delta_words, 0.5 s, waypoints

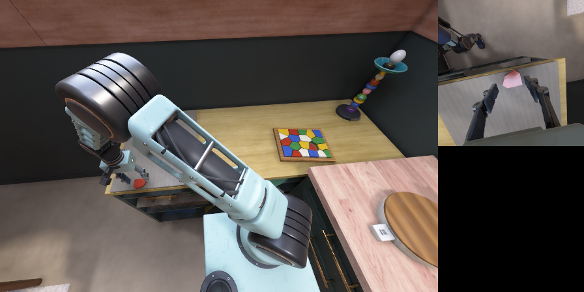R -371 655 286, 0 100 0, -99 0 -16, 70. Base. Head -6 54. Camera 1540, 0 81 58, 100 0 0

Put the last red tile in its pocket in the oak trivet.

R left 1 down 22 tipaway 0 E500499
